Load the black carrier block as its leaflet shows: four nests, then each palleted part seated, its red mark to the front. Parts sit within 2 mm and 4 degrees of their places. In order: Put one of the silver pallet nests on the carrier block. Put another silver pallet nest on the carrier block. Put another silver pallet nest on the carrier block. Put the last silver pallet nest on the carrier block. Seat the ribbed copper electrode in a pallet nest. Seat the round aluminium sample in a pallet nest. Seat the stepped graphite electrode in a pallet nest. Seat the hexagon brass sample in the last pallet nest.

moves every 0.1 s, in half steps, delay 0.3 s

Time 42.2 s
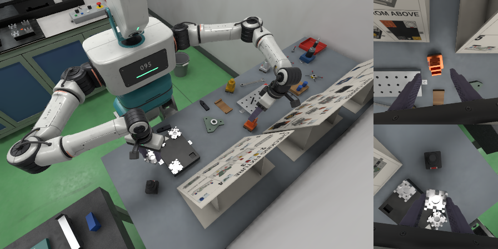C557 R461679327499600500401499514050e395616301 L573678379488599512430500429073e563609443

R607512523500434498500
R583530518500450496500
R556546510498466496500
R528546503498482498500
R510538500
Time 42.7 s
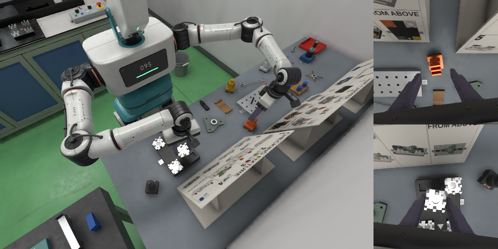C557 R492681334498600500414499450050e424618309 L573678379488599512430500429073e563609443

R502520498
hold
hold
R498502500
R498506498
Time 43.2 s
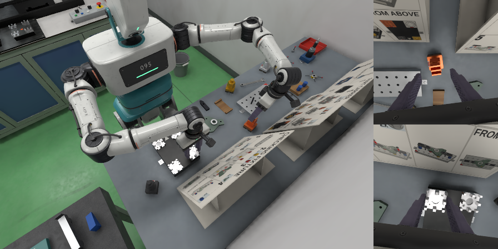C557 R498690335500600499420499440050e427622311 L573678379488599512430500429073e563609443

R500510498
R500510498500502500500
R500510500
R500510500
R500510500
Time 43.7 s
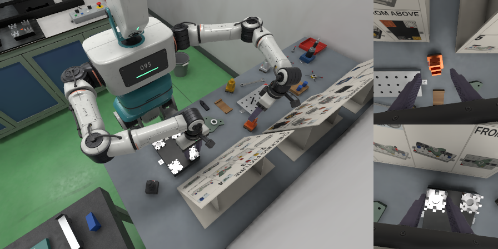C557 R497692335500600499419499441050e427623310 L573678379488599512430500429073e563609443

R500510500
R498512498
R500510498
R498508498500500500500
R498506498
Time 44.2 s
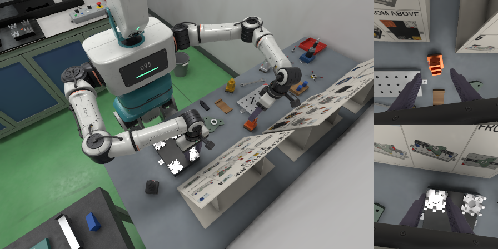C557 R497695335500600499419500441050e427624311 L573678379488599512430500429073e563609443

hold
hold
R500500500500500500500
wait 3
R500500500500500500515
hold
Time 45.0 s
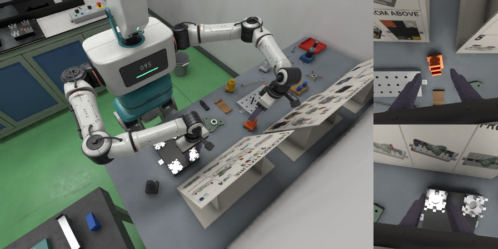C557 R497695335500600500419500441050e426625310 L573678379488599512430500429073e563609443

hold
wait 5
R500490500 L500514500
R498476498 L500532498
R490460490500502502500 L500558500
R479450479500504502500 L500580500
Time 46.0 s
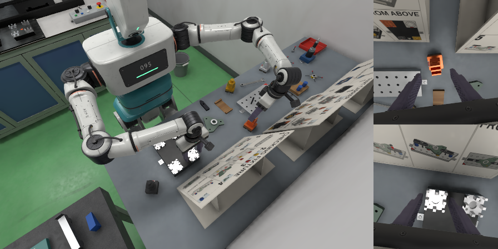C557 R497695335500600500419500441065e426625310 L573678379488599512430500429073e563609443

R461450457500506500500 L500580500
R442456436500510500500 L500564500
R430462424500512500500 L498544498
R426462420500512500500 L500528498500498500467
R426462420500512502500 L500514500
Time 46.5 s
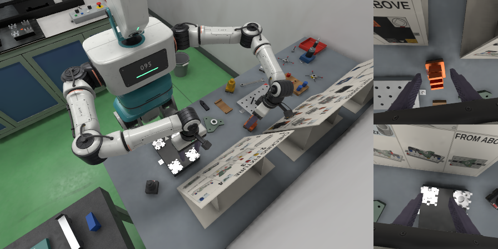C557 R491683328500600500417500444065e416618306 L573696379487598512430500429073e563617442

R426462420500512502500 L500504500
R426462420500514502500 L500502500
R426464420500514500500
R426464420500512500500
R428462420498512502500
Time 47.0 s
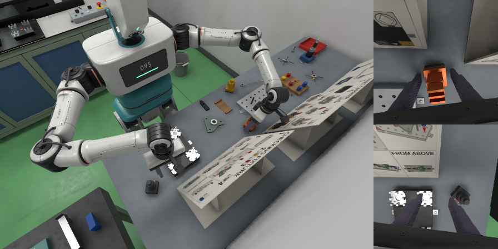C557 R470672305500600500411500454065e394614301 L573701378487598512430500428062e563619441

R430462422498512502500
R430466424500512502500
R442474436500510502500
R457486453498508500500
R475504475e486494502
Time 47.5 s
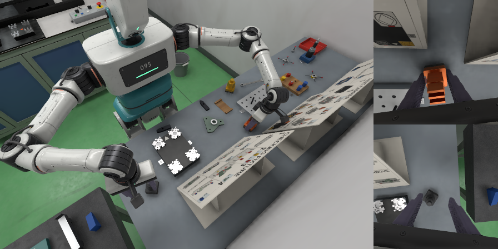C557 R450662283500600500406500466065e378612302 L573701378487598512430500428051e563619441

R490516488500502502500
hold
R502504500
hold
hold
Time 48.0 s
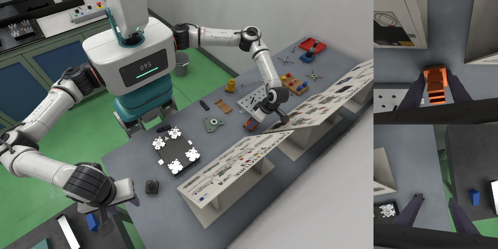C557 R442661274500600500405500470065e374611303 L573701378487598512430500428051e563619441

L500486500
L498468500
L488442490498494500500
L469426481498486500500e498464500
L449428469500474500500
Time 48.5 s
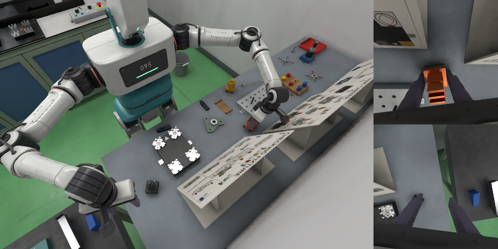C557 R442662274500600500405500470065e375611303 L573701379487598513430500428051e563619441

L429444460502462500500
L411464449500454500500
L398478443500448500500
L394486439500444500500
L392488439500442502500e489486456
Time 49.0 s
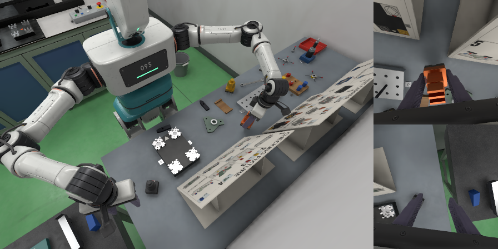C557 R442661274499600500405500470065e375611303 L562686372486599510446500416051e563612440

L392490441498442502500e485482448
L394488439498444500500e480482445
L396488439498444502500e476486441
L396490439498444502500e470486435
L400490441498444500500e464482433
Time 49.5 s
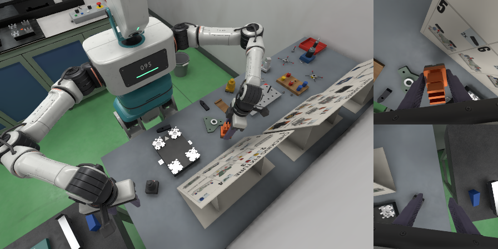C557 R442661274499600500405499470065e375611303 L530684354483599500501500400051e559608425

L406490445498448500500e460482435
L425492456498458502500e464486447
L445498468498470502500e471494459
L471508481498482502500e483500476
L490514494e494504490
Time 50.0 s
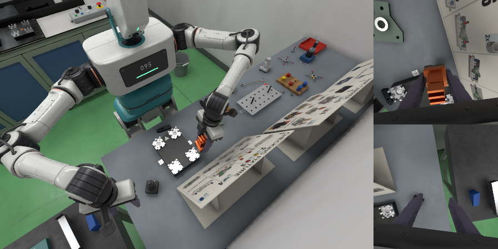C557 R442662274499600500405499470065e375611303 L505683340485599492546500411051e551604410

L500508498500498500500
hold
hold
hold
hold
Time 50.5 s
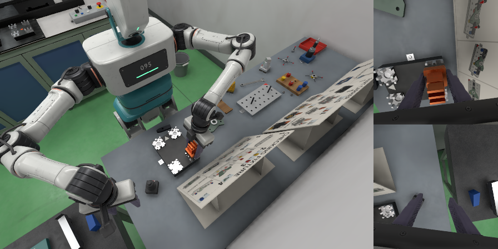C557 R442662274500600500405500470065e375611303 L497686335486599490559500419051e546604404

hold
L500496500
L500500500498498500500
L500504500
L500502500
L500502500
L498502500
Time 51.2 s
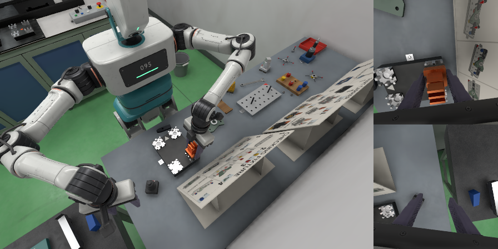C557 R442662274500600500405500470065e375611303 L497687335486598489560500420051e546605404

L498502502
L500500502
L500502502
hold
hold
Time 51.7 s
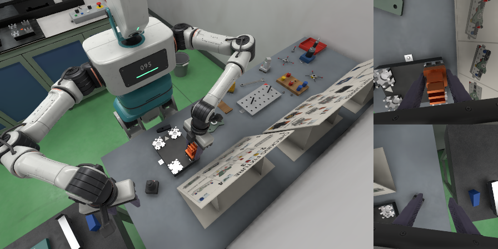C557 R442661274500600500405500470065e375611303 L497689334486598489560500420051e546606403

L500498502
L500494502
L500490502
L500488502
L498488500
L498494502
L500498500
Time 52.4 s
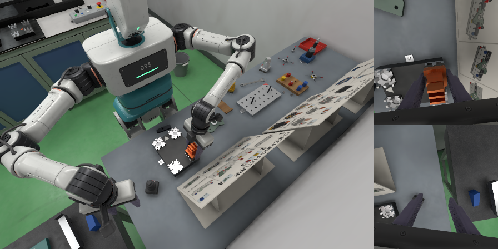C557 R442662274500600500405500470065e375611303 L497689335486599490560500420051e547606403

L500500500
L500500500
hold
L500496502
hold
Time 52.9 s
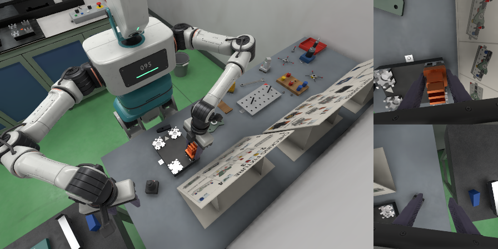C557 R442661274500600500405500470065e375611303 L497690335486598489560500420051e547606403

hold
L500500502502500500515
hold
L500500502500500500500
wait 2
L500502500
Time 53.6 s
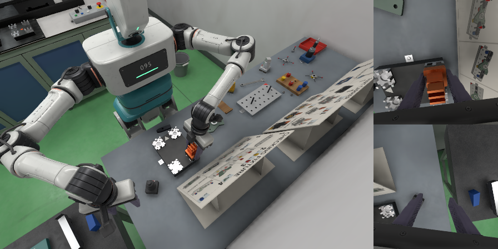C557 R442661274500600500405500470065e375611303 L497690335486598490560500420053e547606403

hold
hold
hold
L500486500
L500466500
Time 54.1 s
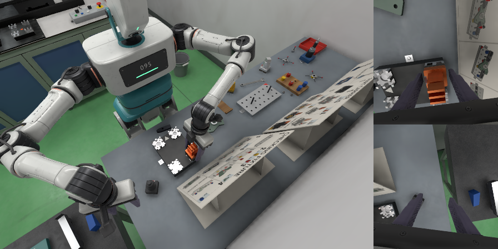C557 R442661274500600500405500470065e375611303 L497690335486598490560500420066e547606403

L500438500
L500416502
L504412508
L515424518502500500507
R500500500 L535452543502498498500e521472547
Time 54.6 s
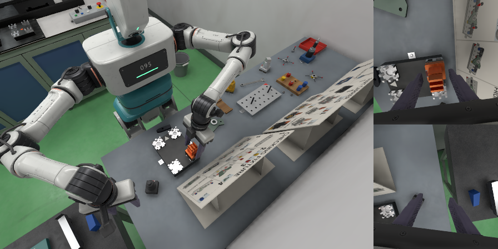C557 R442661274500600500405500470065e375611303 L497677335486598489560500420066e547601405

L554478568e536482573
L566494584502498498500
L575504592504496498500
L577508596504496498500
L575508596
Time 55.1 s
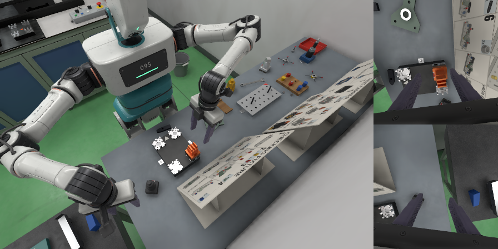C557 R442662274500600500405500470065e374611303 L508665349488599490561499421073e554595422

L575508596504498498500e521520609
L577508596504496496500e511522610
L577508596504496496500e503530610
L577506596504496498500e493532606
L577506596506498498500
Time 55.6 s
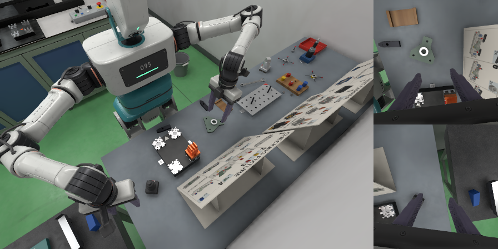C557 R442661274500600500405500470065e374611303 L529667376490599491564499423073e561601453

L577508596504498496500
L577508596504496496500
L577508596
L577508596506496498500
L577508596506496496500
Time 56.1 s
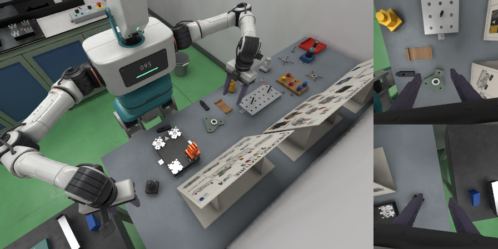C557 R442662274500600500405500470065e374611303 L548669400492599492566499425073e558610477

L579506596504496496500
L579506598504496496500
L577508598e469532533
L577508596506498498500
L579506596506496496500
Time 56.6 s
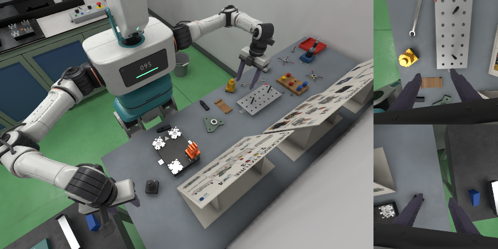C557 R442661274500600500405500470065e374611303 L571671429494600494569499427073e546622499

L577506598
L577506598504496496500
L579508598504496496500e494508504
L579508598504496496500
L579506598506496496500
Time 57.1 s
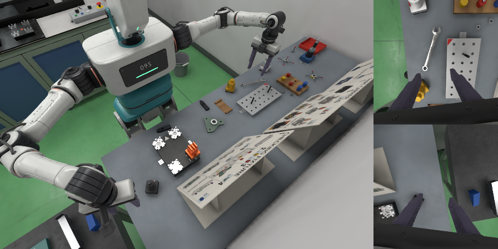C557 R442661274500600500405500470065e374611303 L589672452496600496570500429073e541627505

L577506598506496496500
L575506592
L566508580504498496500
L552512563506498496500
L531516537
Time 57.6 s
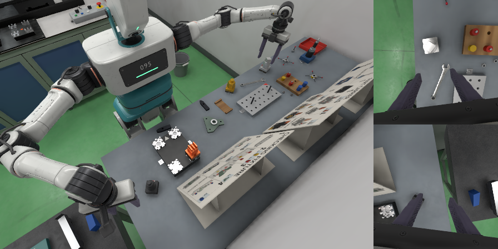C557 R442662274500600500405500470065e374611303 L610674479498600498573500431073e542626504

L514520516
L506514506
hold
hold
hold
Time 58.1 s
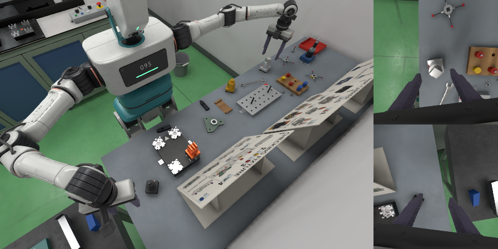C557 R442661274500600500405500470065e374611303 L619678490499600499573500432073e546622499

L500514500
L500532500
L500558500e492514504
L500578498
L500576500
L500562502
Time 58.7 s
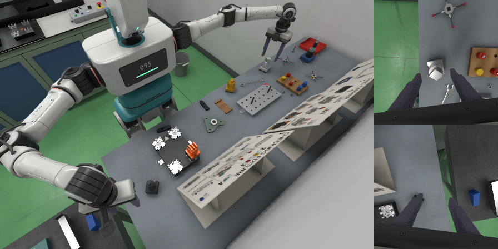C557 R442661274500600500405500470065e374611303 L619682490499600500573501432073e545622500

L500544500
L500528500500500498467
L500514500
hold
hold
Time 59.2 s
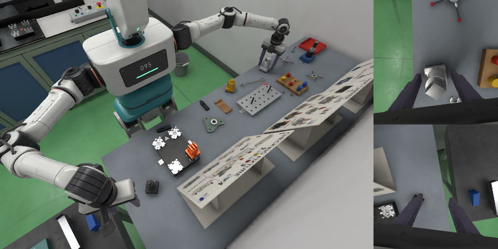C557 R442661274500600500405500470065e375611303 L619701490499600500573501432073e545624500

L500500500
hold
hold
L500486500
L500468500
L500434498
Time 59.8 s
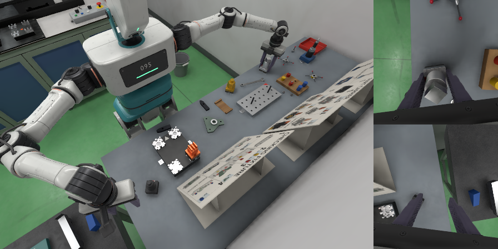C557 R442661274500600500405500470065e375611303 L619702490500600500573500432051e545624500

L500404498
L500388498
L500384498
L498390494
L494404484
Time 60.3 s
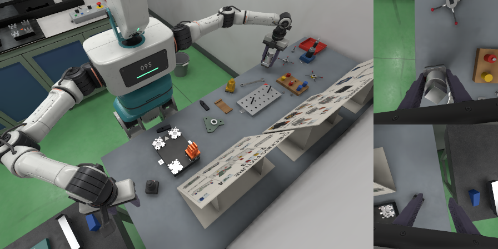C557 R442661274500600500405500470065e375611303 L619689490500600500574500432051e545624501

L483432458
L472460431500502500500
L461480407
L453492393500502502500
L451496389500504502500
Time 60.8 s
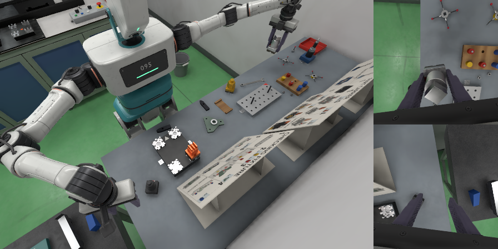C557 R442661274500600500405499470065e375611303 L617662484500600500574500432051e547621498

L453496387498504502500
L453496385
L451496387498504500500
L445496390498504500500
L441496392
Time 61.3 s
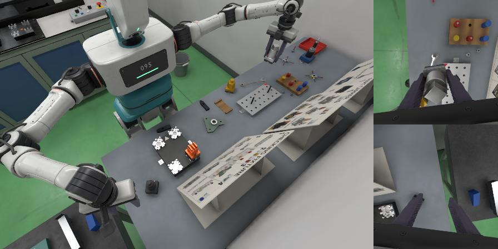C557 R442661274499600500405499470065e375611303 L606661458500600501572500430051e548620497

L435496396498502502500e519480463
Re498494502 L429498400498504502500e519474463
L423496404498504500500e517472462
L417496408498504500500
L411496412
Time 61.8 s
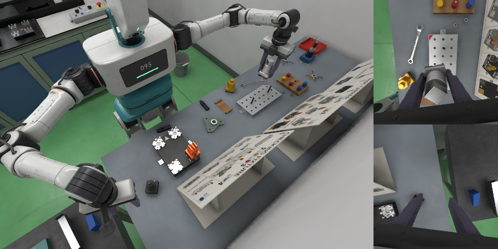C557 R442661274499600500405499470065e375611303 L590661429500600501570500429051e553617489

L410496417498502502500
L410496417498504502500
L410496417
L410496417500502502500e512462420
L410496417500504502500
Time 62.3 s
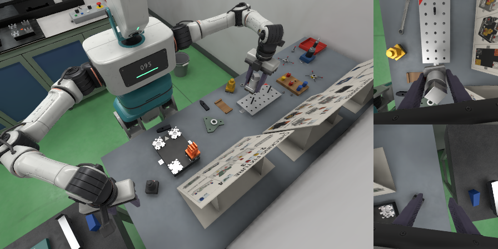C557 R442661274500600500405500470065e374611303 L565661402501600500568500427051e559608473

L412496416
L412498416498502500500
L410496417498504500500
L410496417e479472397
L410496417498502502500e471474397
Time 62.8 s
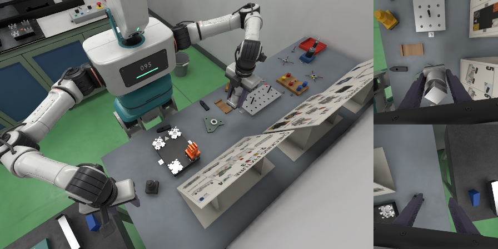C557 R442661274500600500405499470065e375611303 L543661381500600501566501425051e561601453

L410496417498502502500e463480399
L412496416498502500500e455484399
L412496416498504500500e447488401
L410496417e439492406
L410498417498502502500e431498410
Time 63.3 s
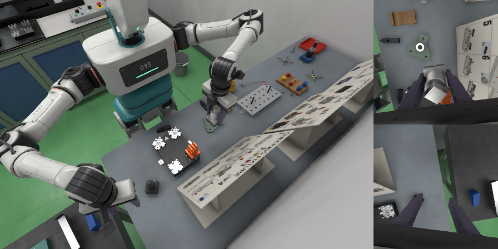C557 R442662274499600500405499470065e374611303 L516661356500600501564501423051e552594418

L412496416498502500500e424498416
L414496418498504500500e416500422
L418504424e418508432
L428518432496502500500e426516444
L453542453e453526461
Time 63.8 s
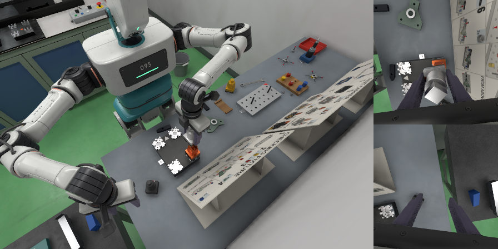C557 R442662274499600500405499470065e374611303 L494661336500600501562501421051e536593397

L477568477e481536479
L496584490e500542488
L500586498e506542492
L500566500e504530494
L500538500
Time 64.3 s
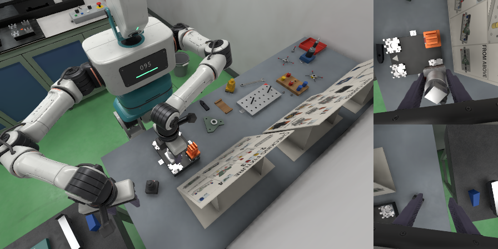C557 R442662274500600500405500470065e374611303 L478670321500600500560500420051e520599383

L500514500
hold
hold
hold
hold
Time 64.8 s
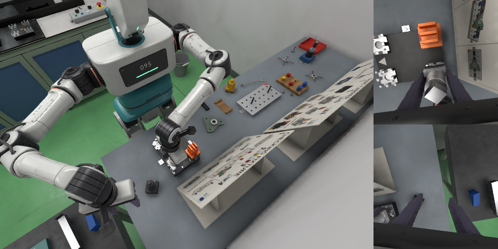C557 R442662274500600500405500470065e374611303 L478686321500600500560500420051e521607382

L500500500
L500504500500502500500
L500506500
L500506500
L500508500
L500508500
L500506500
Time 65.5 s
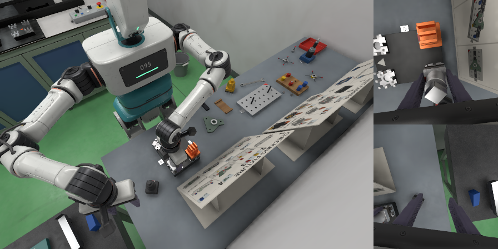C557 R442662274500600500405500470065e374611303 L478688321500600500560500420051e521608382

L500504500
L500502500
L500500500
hold
hold
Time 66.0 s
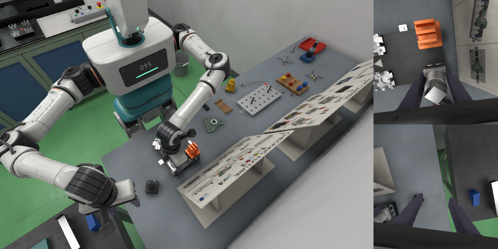C557 R442661274500600500405500470065e374611303 L478690321500600500560500420051e521609381

L500502500500500500515
hold
hold
hold
hold
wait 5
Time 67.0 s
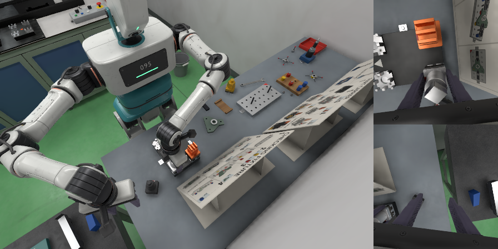C557 R442661274500600500405500470065e374611303 L478690321500600500560500420055e521609381

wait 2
L500486500
R500500502500500500507 L500468500
R504504510500504500500 L500442500
R509510522500508500500 L502422502
R517520540500514500500 L512416510
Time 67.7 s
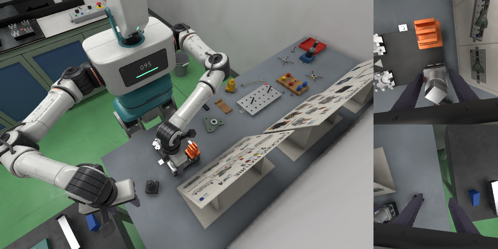C557 R442661274500600500405500470065e374611303 L478688321500600500560500420066e521607382

R526530557500522500500 L529426519500500500507
R534538575500528500500 L555446536
R538542583500530498500 L580464552
R534540573500528498500 L592480561
R524536555502522500500 L594492565
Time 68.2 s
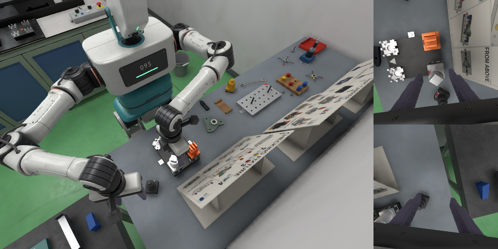C557 R445666283500600500402499481072e375612302 L481670323500600499560500420066e524599385

R513530532502512500500 L592500569502502500500e568496578
R506524514 L590504573502506500500e562498584
R502514504 L582504582502510500500
R500504500 L575506590502516500500
L565508596502520500500
